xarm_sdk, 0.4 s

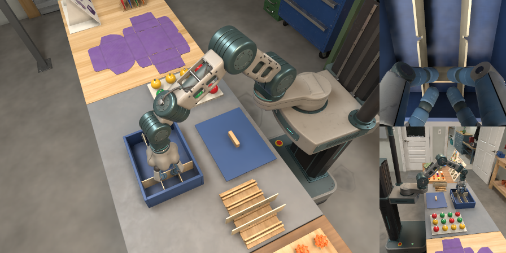R 656 73 81, 1 0 -100, -75 66 -1, 25, tips 0 -22 158, 22 0 158, 0 22 158, -22 0 158. Base. Camera 662 509 931, -14 -56 -82, -94 33 -7
arm.set_servo_cartesian([655.5, 73.5, 80.6, -179.6, 0.7, -131.3])
arm.set_gripper_position(133)
arm.move_thumb(0.0, -21.9, 157.7)
arm.move_index(22.3, 0.0, 157.7)
arm.move_middle(0.0, 22.2, 157.7)
arm.move_ring(-22.3, 0.0, 157.8)
base.move(0.0, 0.0, 0.0)

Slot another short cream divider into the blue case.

arm.set_servo_cartesian([614.3, 115.2, 129.9, -179.7, 0.6, -131.3])
arm.set_gripper_position(137)
arm.move_thumb(0.0, -22.1, 157.8)
arm.move_index(22.4, 0.0, 157.7)
arm.move_middle(0.0, 22.4, 157.6)
arm.move_ring(-22.8, 0.0, 157.2)
